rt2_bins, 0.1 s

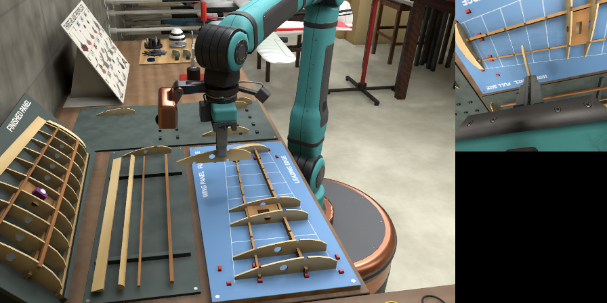R 397 365 91, 1 -1 -100, 4 100 -1, 2. Camera 536 1162 538, -16 -86 -49, -98 19 0

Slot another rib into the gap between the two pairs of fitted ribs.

0 121 145 128 128 128 128 254
